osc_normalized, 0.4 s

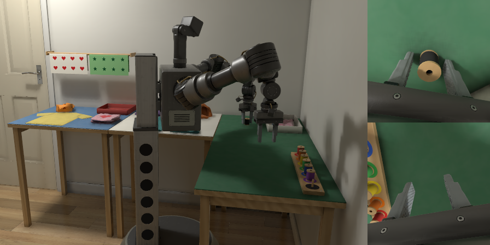R 390 -325 907, 0 0 -100, -100 0 0, 51. L 530 461 782, 0 0 -100, 93 37 0, 50. Base. Camera -92 -1667 1332, 9 96 -25, 100 -10 1

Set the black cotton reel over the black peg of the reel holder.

[0.000, 0.000, 0.000, 0.000, 0.000, 0.000, 0.08, 0.000, -0.001, -0.014, 0.000, 0.000, 0.000, 0.09, 0.000, 0.000, 0.000]
